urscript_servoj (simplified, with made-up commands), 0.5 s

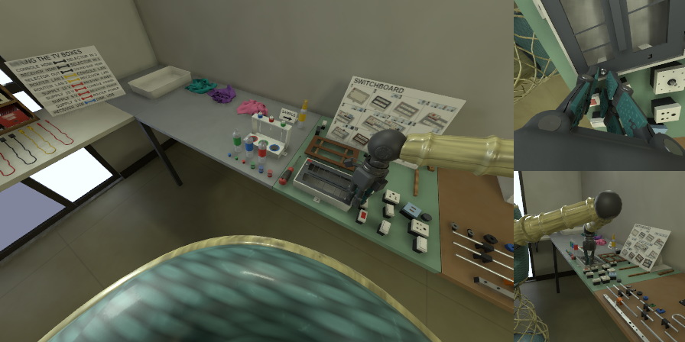R joints 119 52 54 130 -80 -76 -151, 536 -220 59, -11 -8 -99, 65 -76 -1, 15. Torso joints 579. Base. Camera 123 23 602, 60 20 -77, 31 -95 0
servoj([2.0716, 0.9157, 0.9434, 2.2672, -1.3978, -1.3287, -2.6348])
rq_move(221)
set_torso([0.579])
set_base([0.000, 0.000, 0.0000])

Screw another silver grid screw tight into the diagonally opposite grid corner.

servoj([2.0682, 0.9147, 0.9461, 2.2741, -1.4416, -1.3443, -2.9489])
